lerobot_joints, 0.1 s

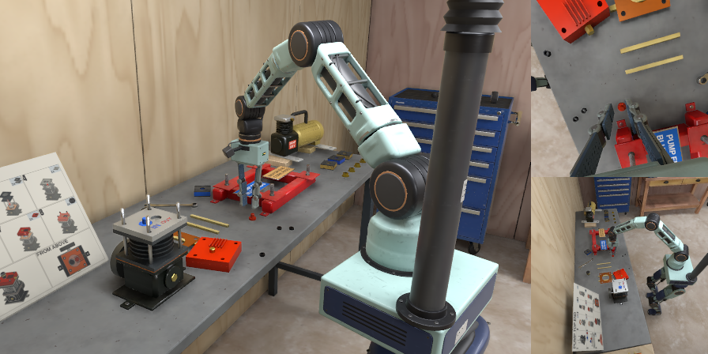R joints 12 45 -5 83 5 52 58, 583 -158 73, 0 0 -100, 98 21 0, 28. Torso joints 396. Base. Camera -294 757 605, 63 -70 -34, -74 -67 2
{"j1.pos": 12.5, "j2.pos": 45.0, "j3.pos": -5.4, "j4.pos": 83.1, "j5.pos": 5.0, "j6.pos": 52.1, "j7.pos": 58.4, "grip.pos": 20, "t1.pos": 395.8, "forward.pos": 0.0, "left.pos": 0.0, "turn_left.pos": 0.0}

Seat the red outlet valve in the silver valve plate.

{"j1.pos": 13.7, "j2.pos": 46.9, "j3.pos": -5.6, "j4.pos": 81.4, "j5.pos": 4.9, "j6.pos": 51.6, "j7.pos": 57.2, "grip.pos": 22, "t1.pos": 395.9, "forward.pos": -0.1, "left.pos": -0.1, "turn_left.pos": 0.0}
